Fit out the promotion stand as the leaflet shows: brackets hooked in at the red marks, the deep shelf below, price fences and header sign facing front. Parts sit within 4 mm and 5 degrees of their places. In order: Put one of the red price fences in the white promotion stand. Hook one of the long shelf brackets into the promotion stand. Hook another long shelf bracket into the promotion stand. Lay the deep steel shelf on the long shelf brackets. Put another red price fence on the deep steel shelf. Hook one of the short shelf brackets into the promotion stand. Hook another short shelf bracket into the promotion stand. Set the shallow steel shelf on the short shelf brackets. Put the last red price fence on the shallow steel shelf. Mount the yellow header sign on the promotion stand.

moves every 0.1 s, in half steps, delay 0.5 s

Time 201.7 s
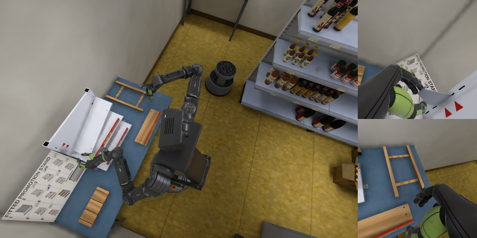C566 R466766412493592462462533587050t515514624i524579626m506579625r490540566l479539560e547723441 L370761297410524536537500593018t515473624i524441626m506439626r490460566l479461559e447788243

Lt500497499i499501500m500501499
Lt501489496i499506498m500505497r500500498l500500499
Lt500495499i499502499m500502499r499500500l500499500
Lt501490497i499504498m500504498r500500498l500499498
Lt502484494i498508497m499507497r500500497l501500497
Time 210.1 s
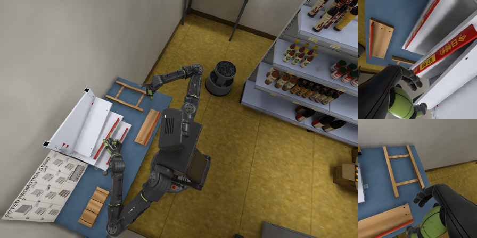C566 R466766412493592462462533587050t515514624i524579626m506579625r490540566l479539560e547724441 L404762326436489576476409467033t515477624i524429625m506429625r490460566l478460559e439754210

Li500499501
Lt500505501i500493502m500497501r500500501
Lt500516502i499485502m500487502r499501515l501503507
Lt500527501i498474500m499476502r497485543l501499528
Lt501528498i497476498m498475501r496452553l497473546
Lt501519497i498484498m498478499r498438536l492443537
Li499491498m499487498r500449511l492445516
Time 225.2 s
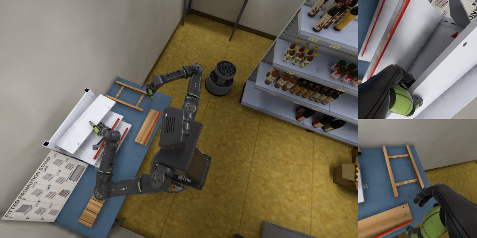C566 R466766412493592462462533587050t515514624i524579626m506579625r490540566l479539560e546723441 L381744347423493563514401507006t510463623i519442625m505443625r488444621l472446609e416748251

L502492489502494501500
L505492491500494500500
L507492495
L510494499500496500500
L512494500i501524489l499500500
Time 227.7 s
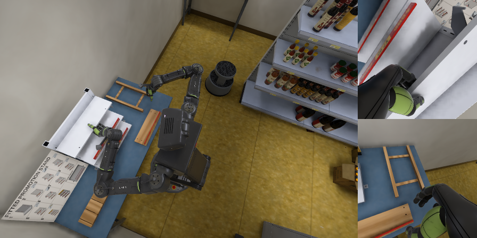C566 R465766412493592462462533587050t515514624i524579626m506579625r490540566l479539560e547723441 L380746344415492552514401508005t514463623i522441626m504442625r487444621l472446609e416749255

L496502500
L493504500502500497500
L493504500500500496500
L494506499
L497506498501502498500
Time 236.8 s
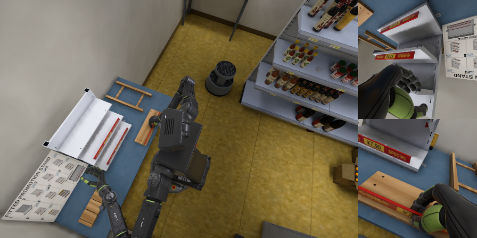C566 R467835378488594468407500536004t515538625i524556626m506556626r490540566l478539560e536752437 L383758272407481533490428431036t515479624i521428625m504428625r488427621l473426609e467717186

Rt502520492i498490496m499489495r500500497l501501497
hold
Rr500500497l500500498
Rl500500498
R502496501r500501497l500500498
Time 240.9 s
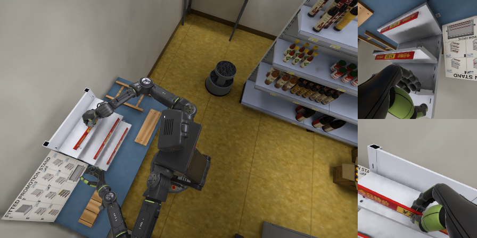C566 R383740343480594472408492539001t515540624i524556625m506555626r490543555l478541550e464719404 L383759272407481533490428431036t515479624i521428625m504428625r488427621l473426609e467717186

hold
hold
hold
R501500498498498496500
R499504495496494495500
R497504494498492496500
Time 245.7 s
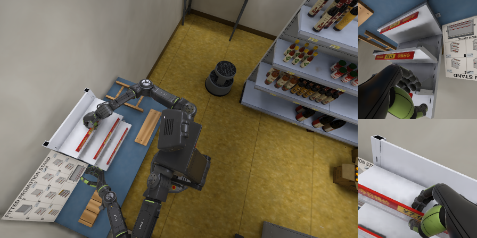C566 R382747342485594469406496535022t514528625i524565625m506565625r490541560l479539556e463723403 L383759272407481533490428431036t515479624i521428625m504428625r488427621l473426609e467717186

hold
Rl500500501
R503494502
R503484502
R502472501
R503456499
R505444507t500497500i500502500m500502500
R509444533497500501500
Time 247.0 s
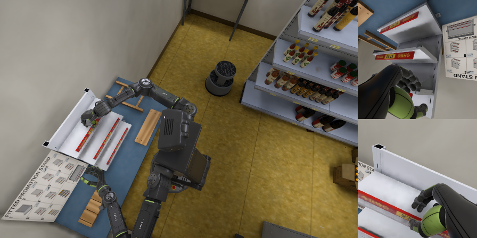C566 R383737343485594469406496535023t515528625i524566625m506566625r490540566l479539560e464717404 L383759272407481533490428431036t515479624i521428625m504428625r488427621l473426609e467717186

R526516603492502502500
R524522602490504501500
R526528603490502501500
R529532602491502504500e567530544
R528534599491504504500e566526538
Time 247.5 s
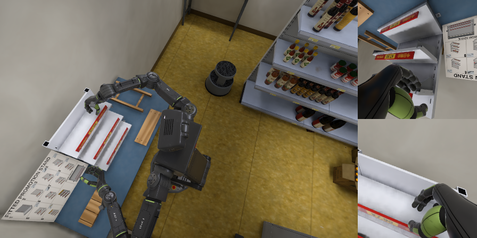C566 R387734368483591463407498536026t514526625i524567625m506567625r490540566l479539560e477721420 L383759273407482533490428431036t515479624i521428625m504428625r488427621l473426609e467718186

R527534597491504504500e563524532
R528538592491504504500
R526530580493504505500
R520526558494502503500
R513516538
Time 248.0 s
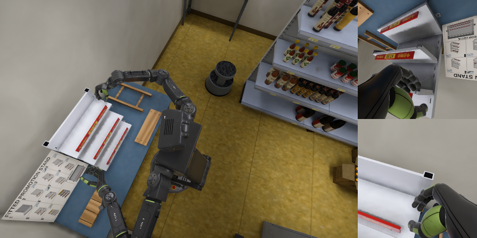C566 R393741394480587456408499539026t514526625i524567625m506567625r490540566l479539560e494729433 L383758272407481533490428431036t515479624i521428625m504428625r488427621l473426609e467717186

R506506517
R504500505500502500500
R503498499
hold
B500499501
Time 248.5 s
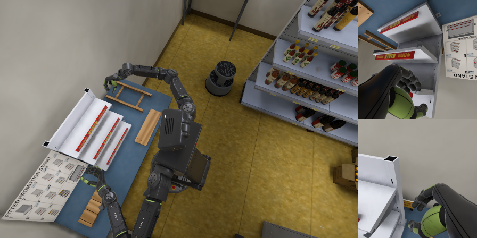C566 R398749414476583450409498542026t514526625i524567625m506567625r490540566l479539560e504734437 L383758273407481533490428431036t515479624i521428625m504428625r488427621l473426609e467717186

B502493508
B507482519
B512469533
B515458544
B519450553
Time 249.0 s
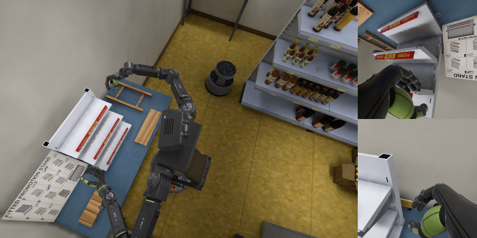C566 R399750416475583450409498542026t514526625i524567625m506567625r490540566l479539560e505735437 L383758272407481533490428431036t515479624i521428625m504428625r488427621l473426609e467717186

B521445558
B522442561
B523442562
B522447558
B519452552
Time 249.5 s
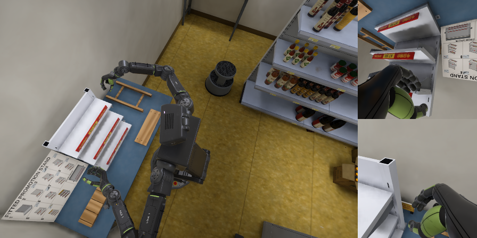C566 R390749416480583449406498534026t514526625i524567625m506567625r490540566l479539560e494735448 L387759272405481525496428430036t515479624i521428625m504428625r488427621l473426609e478717194

B515460542
B511470532
B506482520
hold
hold
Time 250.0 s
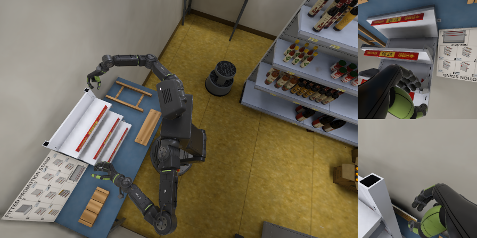C566 R366750418493583445401499510026t514526625i524567625m506567625r490540566l479539560e456735473 L397758277402481501513428432036t515479624i521428625m504428625r488427621l473426609e506718224

hold
hold
hold
hold
hold
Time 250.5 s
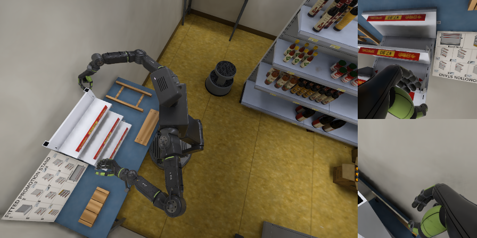C566 R357750417498583444400499502026t514526625i524567625m506567625r490540566l479539560e446735478 L400758279402481493518428433036t515479624i521428625m504428625r488427621l473426609e513717233

hold
hold
hold
R499518502499502502500
R495540501498502503500
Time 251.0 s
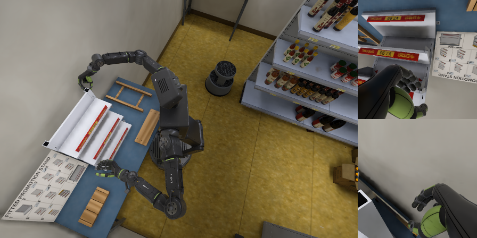C566 R357750416498583445400499502026t514526625i524567625m506567625r490540566l479539560e446735478 L400758278402481493518428433036t515479624i521428625m504428625r488427621l473426609e512718233

R489566503497504505500
R486582504496508507500
R486596504494512506500
R487600502494514506500
R487604502494516506500
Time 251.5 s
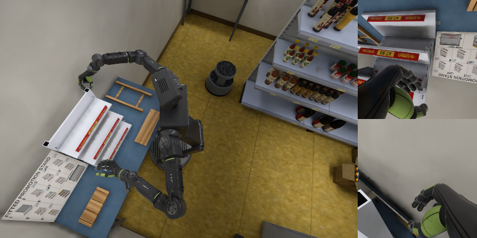C566 R357753416497583444400498503026t514526625i524567625m506567625r490540566l479539560e447737479 L400758278402481493518428433036t515479624i521428625m504428625r488427621l473426609e512717233

R489604503495518504500e509542489
R489604503495522504500
R491602504495524501500
R495598501496524500500
R495586501496524500500
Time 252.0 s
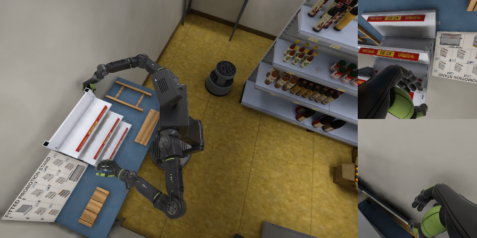C566 R353776416487580442401493512026t514526625i524567625m506567625r490540566l479539560e450749478 L400758278402481493518428433036t515479624i521428625m504428625r488427621l473426609e512717233

R496564502497520501500
R499544502497514501500
R499520502500508500500
hold
R502496501
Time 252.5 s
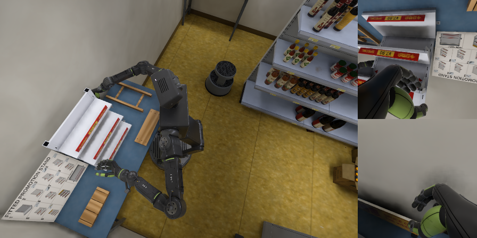C566 R349801417476577441405493530026t514526625i524567625m506567625r490540566l479539560e452759473 L400758278402481493518428433036t515479624i521428625m504428625r488427621l473426609e512717233

hold
R500500500
R492508491
R483518481497498501500
R485530482
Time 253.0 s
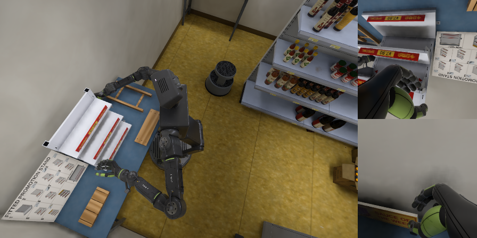C566 R348812417470577443409494541026t514526625i524567625m506567625r490540566l479539560e453767468 L400758278402481493518428433036t515479624i521428625m504428625r488427621l473426609e512717233

R491538488
R497536494
R500530500
R501516503
hold
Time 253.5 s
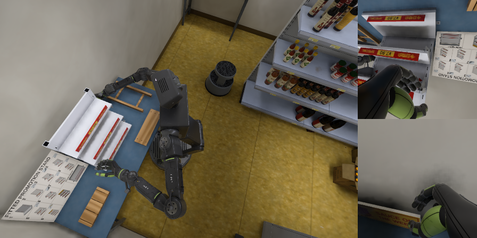C566 R345815415470576442408494540026t514526625i524567625m506567625r490540566l479539560e450769464 L400758278402481493518428433036t515479624i521428625m504428625r488427621l473426609e512717233

R502498501
Rt501507500i500495500m500495500
hold
Rt500506500i500495500m500495500
Rt500505500i500495500m500495500
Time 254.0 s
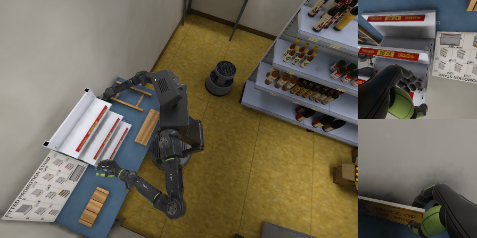C566 R344823414470576442409494540026t514526625i524567625m506567625r490540566l479539560e450771461 L400758278402481493518428433036t515479624i521428625m504428625r488427621l473426609e512717233

Rt500505500i500495500m500495500
Rt500505500i500495500m500495500
Rt500505500i500495500m500494500
Rt500501500i500494500m500494500
Rt500506498i499497499m500498499
Rt501515494i498495497m499495496r500500498l500501498
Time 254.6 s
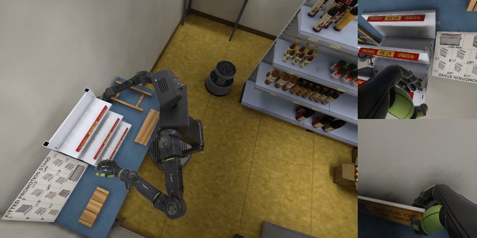C566 R344823414470576442409494540011t515534625i524560625m506560626r490540566l479539560e450771460 L400758278402481493518428433036t515479624i521428625m504428625r488427621l473426609e512717233

Rt502524490i498493496m499493495r500500497l501500497
Ri498490496m499491495r500500497l501501497
Ri498489496m500490495r500500497l501501497
Rr500500497
R502496501r500500497l500500498
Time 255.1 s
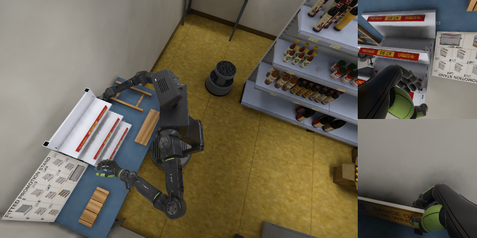C566 R344823414470576442409494540005t515536625i524556626m506556626r490540566l479539560e450771460 L400758278402481493518428433036t515479624i521428625m504428625r488427621l473426609e512717233

Rr500500497l500500498
hold
Rr500501497l500501498
hold
hold
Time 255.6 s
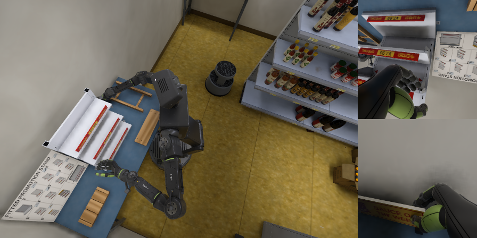C566 R344823414470576442409494540003t515539624i524556625m507556625r490540561l479540555e450771460 L400759278402481493518428433036t515479624i521428625m504428625r488427621l473426609e512717233

R502496501r500501499l500501499
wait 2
Rt503520492r499501499
hold
R506498510
R511498525e506486522
R516498540e510482531
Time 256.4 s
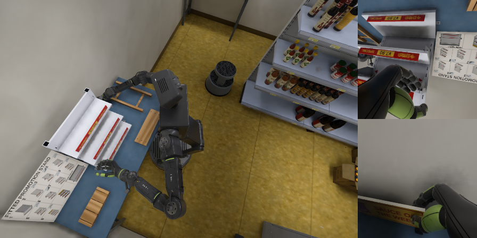C566 R344823413470576442409494540003t515539624i524556625m507556625r490542556l478542551e450771460 L400758278402481493518428433036t515479624i521428625m504428625r488427621l473426609e512717233

R519496548e515484534
R521498551e518486533
R519496550
R520498549
R520498549
R520498549
R519496548
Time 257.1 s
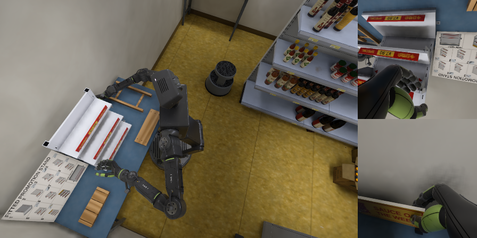C566 R347823422470576442409494540003t515539624i524556625m507556625r490542556l478542551e453768468 L400758278402481493518428433036t515479624i521428625m504428625r488427621l473426609e512717233

R518498545
R515496541
R513496530
R508498514501498498500
hold
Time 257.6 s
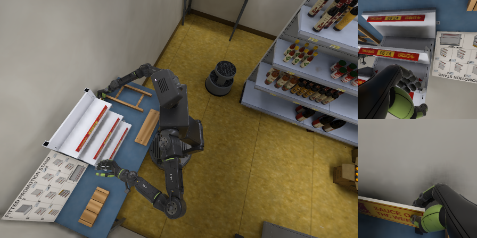C566 R352823434470576442409494540003t515539624i524556625m507556625r490542556l478542551e457764474 L400758278402481493518428433036t515479624i521428625m504428625r488427621l473426609e512717233

R501496498500500500500
R503498499
hold
hold
Rt502516494i498492497m499492496r500501500
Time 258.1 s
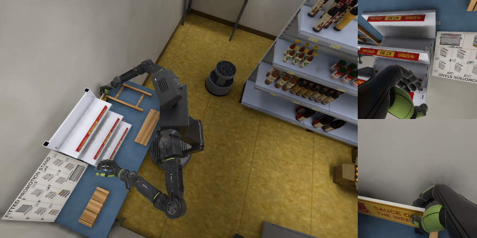C566 R355823442470576442408494540003t515539624i524556625m507556625r490542556l478542551e459759479 L400758278402481493518428433036t515479624i521428625m504428625r488427621l473426609e512717233

Rt501505498i499497499m499497499r500501500
Rt500499500i500501500m500501500r500499500
Rt500497500i500503500m500503500r500499500
Rt500496500i500505500m501505500
Rt500489500i500511500m500511500r500500503l501498502
Rt500491500i500508500m499508500r500499504l500499503
Rr500499507l500498505
hold
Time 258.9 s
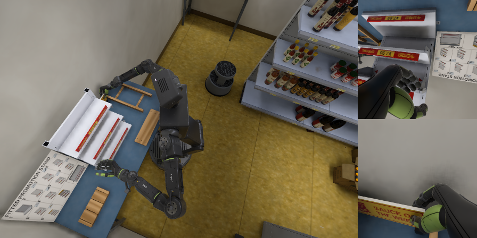C566 R355823442470576442408495540006t515536624i524557626m507557626r490542556l478542551e459759479 L400758278402481493518428433036t515479624i521428625m504428625r488427621l473426609e512717233

Rr500500504
Rr500500502l501500502
Rr500500502
Rl501500502
hold
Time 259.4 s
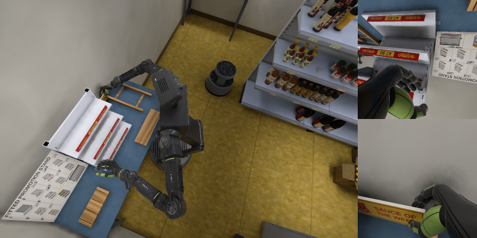C566 R355822442470576442408495540026t515526624i523567625m506567625r490541562l478540556e459759479 L400758278402481493518428433036t515479624i521428625m504428625r488427621l473426609e512717233

R501494498l500500501
R500478493
R495464485
R487458467500498493500
R478462450497496485500
R473472438496494479500
R473484436497494477500
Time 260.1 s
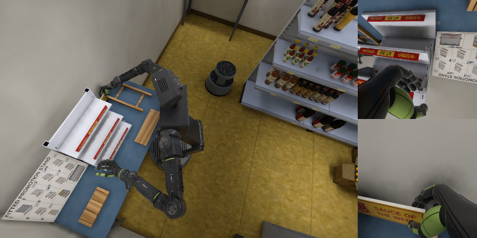C566 R355822442471576442408495540026t515526624i523567625m506567625r490541566l479539559e459759480 L400758278402481493518428433036t515479624i521428625m504428625r488427621l473426609e512717233

R474490434497494482500
R477494436497496489500e454496455
R480496442499498495500
R483498446
R482500448
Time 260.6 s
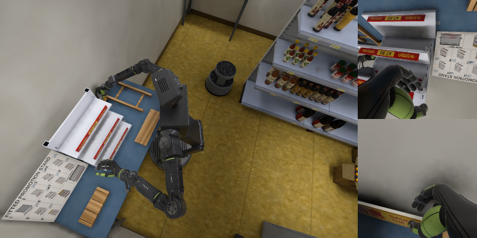C566 R351814432479577440407504537026t515526624i523567625m506567625r490541566l478539559e453756476 L400758278402481493518428433036t515479624i521428625m504428625r488427621l473426609e512717233

R483500446
R483500446
R483500449
R485500454
R488500465
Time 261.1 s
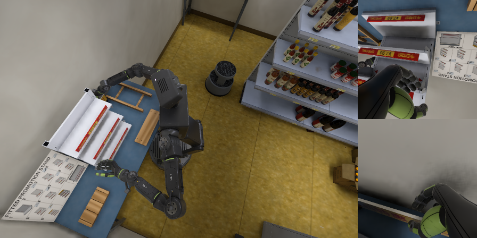C566 R344813414489578438407514534026t515526624i523567625m506567625r490541566l478539559e441756462 L400758278402481493518428433036t515479624i521428625m504428625r488427621l473426609e512717233

R495498481
hold
hold
hold
hold
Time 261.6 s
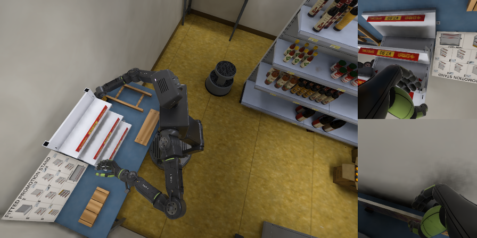C566 R339814401489578438407514534026t515526624i523567625m506567625r490541566l478539559e436758454 L400759278402481493518428433036t515479624i521428625m504428625r488427621l473426609e512717233

hold
R501500503
hold
hold
hold
